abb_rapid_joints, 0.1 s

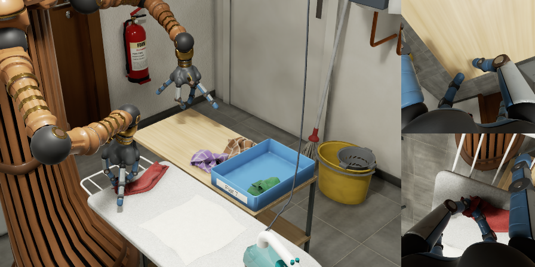R joints 45 72 -123 128 68 -84 56, 365 -146 923, -21 -11 -97, 80 55 -24, 1, tips 0 -3 178, 124 0 174, 0 17 175, -120 0 175. L joints 92 77 -116 132 62 -81 127, 417 412 979, 0 0 -100, -15 -99 0, 34, tips 0 27 179, 146 0 157, 0 -27 179, -146 0 158. Torso joints 490. Base. Camera 1269 -1575 2124, -32 80 -52, 93 36 -2
T_ROB_R: MoveAbsJ [45.4,72.3,-122.5,127.9,67.7,-83.6,55.6], vmax, fine, tool0;
T_ROB_R: g_MoveTo 0.7;
T_ROB_R: Set_thumb [0.0,-3.2,178.2];
T_ROB_R: Set_index [124.1,0.0,174.2];
T_ROB_R: Set_middle [0.4,17.1,175.0];
T_ROB_R: Set_ring [-120.5,0.0,175.2];
T_ROB_L: MoveAbsJ [91.6,76.9,-115.8,132.1,62.5,-80.7,126.9], vmax, fine, tool0;
T_ROB_L: g_MoveTo 33.9;
T_ROB_L: Set_thumb [0.0,26.7,178.7];
T_ROB_L: Set_index [146.0,0.0,157.5];
T_ROB_L: Set_middle [-0.3,-26.8,179.3];
T_ROB_L: Set_ring [-145.7,0.0,157.7];
Set_torso [490.5];
Set_base [0.0,0.0,0.0];

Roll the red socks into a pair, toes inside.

T_ROB_R: MoveAbsJ [40.5,71.8,-119.5,121.4,76.7,-87.4,52.5], vmax, fine, tool0;
T_ROB_R: g_MoveTo 0.0;
T_ROB_R: Set_thumb [0.0,20.3,161.3];
T_ROB_R: Set_index [129.2,0.0,170.7];
T_ROB_R: Set_middle [0.1,-10.0,157.7];
T_ROB_R: Set_ring [-117.5,0.0,176.2];
T_ROB_L: MoveAbsJ [91.7,76.9,-115.8,132.1,62.5,-80.7,126.9], vmax, fine, tool0;
T_ROB_L: g_MoveTo 34.2;
T_ROB_L: Set_index [146.4,0.0,157.4];
T_ROB_L: Set_middle [-0.3,-26.7,179.3];
T_ROB_L: Set_ring [-146.0,0.0,157.4];
